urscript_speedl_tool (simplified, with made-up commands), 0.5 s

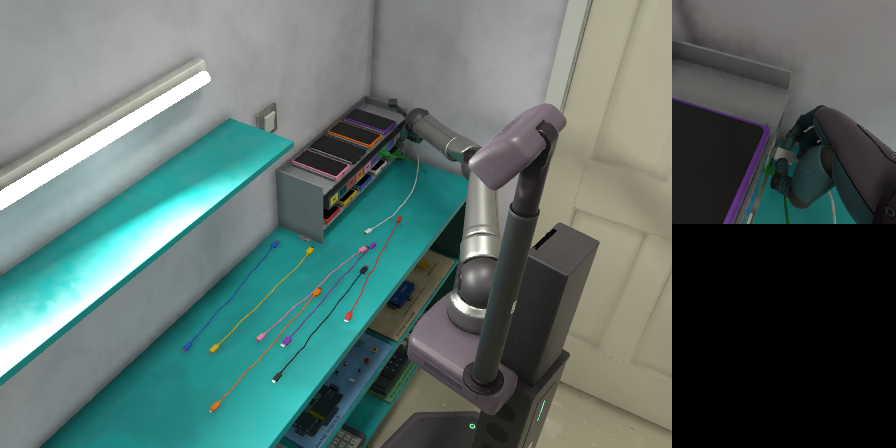R 235 1241 1922, -39 88 26, 56 0 83, 4, tips 18 33 107, 18 59 109, 6 45 63, -10 43 57, -22 41 51. Base. Camera 2165, 1 64 77, 100 -1 0

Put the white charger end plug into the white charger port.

speedl(in_tool([-0.002, 0.001, -0.001, -0.02, 0.01, 0.00]), a=5)
rq_move(255)
set_thumb([-0.005, -0.024, 0.024])
set_index([-0.006, 0.024, 0.026])
set_middle([0.000, 0.000, 0.000])
set_ring([0.000, 0.000, -0.002])
set_little([0.000, 0.000, 0.000])
set_base([0.000, 0.000, 0.000])
